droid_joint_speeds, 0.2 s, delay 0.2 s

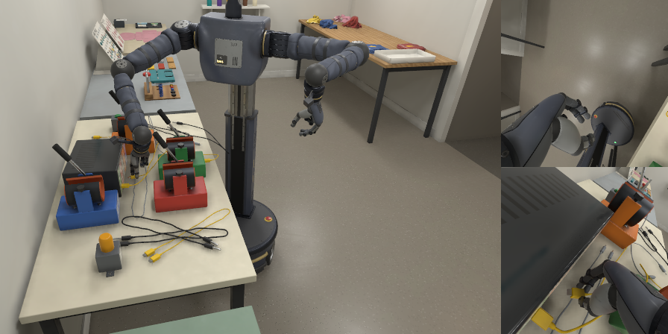R joints 71 32 -111 72 -100 82 16, 507 -282 843, 26 -1 -97, -81 -55 -21, 9, tips 10 37 124, 25 60 126, 7 61 125, -10 43 55, -22 41 51. L joints 103 70 -104 96 -77 101 -66, 441 372 1133, -23 -63 -74, 14 -78 62, 27, tips 15 -26 124, 24 -68 126, 6 -68 125, -10 -40 66, -22 -39 60. Torso joints 829. Base. Camera 1679 507 1711, -83 -21 -52, -26 96 4

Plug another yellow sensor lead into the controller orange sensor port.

[0.12, 0.06, -0.17, 0.36, -0.09, 0.28, -0.26, 1.00, 0.000, 0.000, 0.000, 0.000, 0.000, 0.000, 0.000, 0.000, 0.000, 0.000, 0.000, 0.000, 0.000, 0.000, 0.000, 0.00, 0.00, 0.00, -0.01, 0.00, 0.00, 0.00, 0.71, 0.000, 0.000, 0.000, 0.000, 0.000, 0.000, 0.000, 0.000, 0.000, 0.000, 0.000, 0.000, 0.000, 0.000, 0.000, 0.000, 0.000, 0.000, 0.00]
